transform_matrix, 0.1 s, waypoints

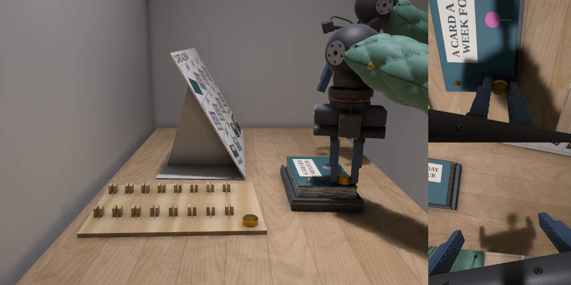R 505 -281 963, 34 -3 -94, 34 -93 15, 110. L 549 -6 860, 0 1 -100, -98 20 0, 23. Base. Camera 732 635 1092, 6 -96 -26, -100 -6 -1
right matrix: 0.876 0.342 0.339 0.505 0.373 -0.927 -0.028 -0.281 0.305 0.151 -0.940 0.963; gripper: 0.110
left matrix: -0.202 -0.979 -0.004 0.549 -0.979 0.202 0.006 -0.006 -0.005 0.005 -1.000 0.860; gripper: 0.023
base: 0.000 0.000 0.000

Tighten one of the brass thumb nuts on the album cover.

right matrix: 0.876 0.342 0.339 0.505 0.373 -0.927 -0.029 -0.281 0.305 0.152 -0.940 0.963
left matrix: -0.697 -0.717 -0.001 0.549 -0.717 0.697 0.003 -0.006 -0.001 0.003 -1.000 0.861; gripper: 0.000
